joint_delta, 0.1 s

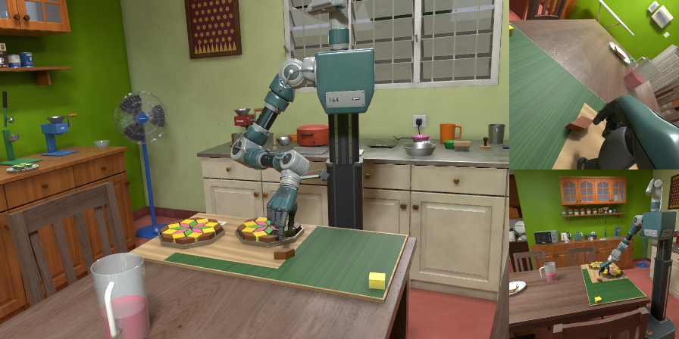R joints 9 35 -42 113 -6 -73 61, 472 -143 823, 10 -6 -99, 98 -17 11, 37, tips 15 11 124, 15 82 126, 6 44 74, -9 40 66, -22 39 59. Torso joints 781. Base. Camera 1658 109 1302, -94 -27 -22, -26 96 -6

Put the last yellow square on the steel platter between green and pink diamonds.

R563417476432501482469501t500500500i500499500m500500499r500500500l500500499 B500500500
